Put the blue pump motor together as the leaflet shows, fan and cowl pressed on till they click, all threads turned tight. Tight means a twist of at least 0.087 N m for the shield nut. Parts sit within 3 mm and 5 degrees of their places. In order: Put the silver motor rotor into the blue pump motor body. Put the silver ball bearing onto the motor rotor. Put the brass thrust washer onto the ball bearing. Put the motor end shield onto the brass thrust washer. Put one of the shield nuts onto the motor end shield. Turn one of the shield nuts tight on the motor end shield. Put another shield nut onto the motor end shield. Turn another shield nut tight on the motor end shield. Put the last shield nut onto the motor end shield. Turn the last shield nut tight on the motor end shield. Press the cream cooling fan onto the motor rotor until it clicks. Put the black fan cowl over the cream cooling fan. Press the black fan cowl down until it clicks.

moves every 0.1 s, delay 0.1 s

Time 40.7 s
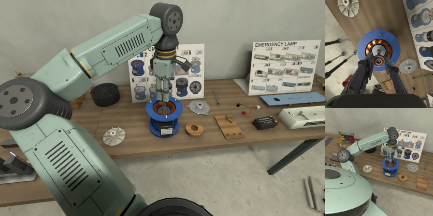C543 R505580360500600500535500594029e441545302

R500518500
R500511500
R500505500
hold
hold
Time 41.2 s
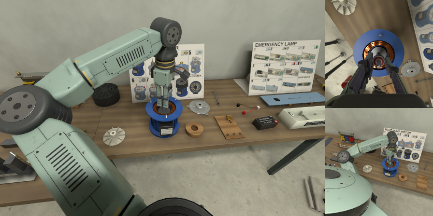C543 R504587360500600500535500594029e439549302

hold
R500504500
R500509500
R500509500
R500507500
R500505500
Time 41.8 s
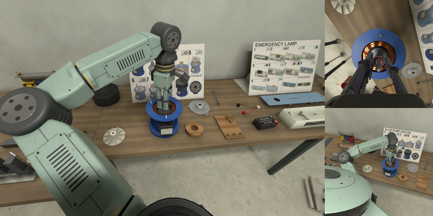C543 R504590360500600500535500594029e438550302

R500504500500500500516
hold
hold
hold
hold
